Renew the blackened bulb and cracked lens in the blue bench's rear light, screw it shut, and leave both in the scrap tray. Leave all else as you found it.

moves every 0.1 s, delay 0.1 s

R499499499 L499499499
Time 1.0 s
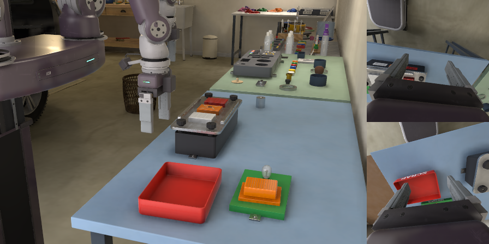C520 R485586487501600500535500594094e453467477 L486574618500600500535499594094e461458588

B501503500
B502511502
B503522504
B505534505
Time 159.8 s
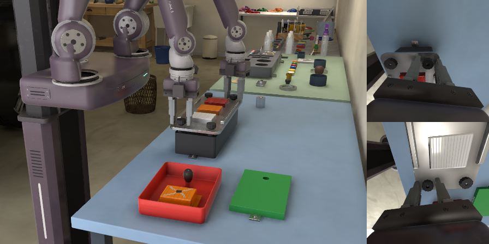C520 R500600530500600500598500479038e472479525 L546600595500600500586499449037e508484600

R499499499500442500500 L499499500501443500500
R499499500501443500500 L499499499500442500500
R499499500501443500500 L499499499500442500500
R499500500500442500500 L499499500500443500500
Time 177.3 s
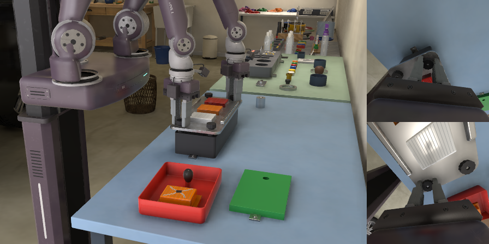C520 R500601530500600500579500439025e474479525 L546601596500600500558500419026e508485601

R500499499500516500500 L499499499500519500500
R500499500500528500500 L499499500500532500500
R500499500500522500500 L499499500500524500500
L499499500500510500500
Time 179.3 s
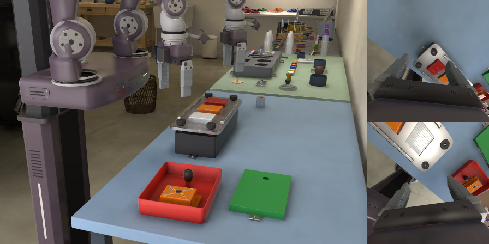C520 R495574524501600500558500419094e451464520 L545574604501600499529499404094e493471605

R492498490e495496497 L500498513
R496500495e501498499 L500500506
R498500498e501499500
Re500500500
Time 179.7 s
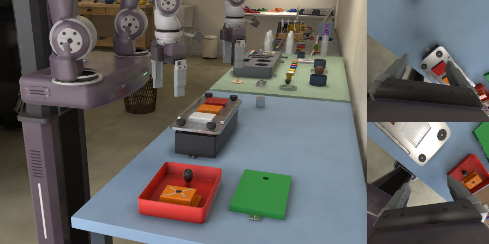C520 R492573520500600500558500419094e447463518 L545573609500600499529499404094e492470608

hold
hold
hold
hold
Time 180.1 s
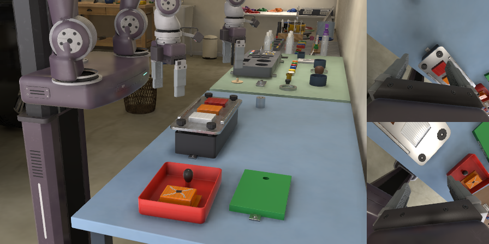C520 R492573520500600500558500419094e447463518 L545573609500600500529500404094e492470608

hold
hold
hold
hold
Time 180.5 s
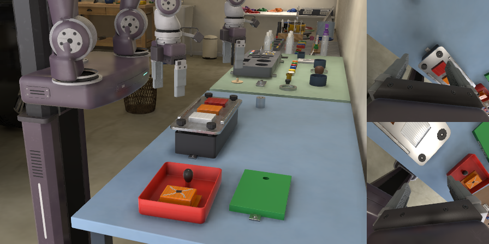C520 R492573520500600500558500419094e447463518 L545573609500600500529500404094e492470608

done
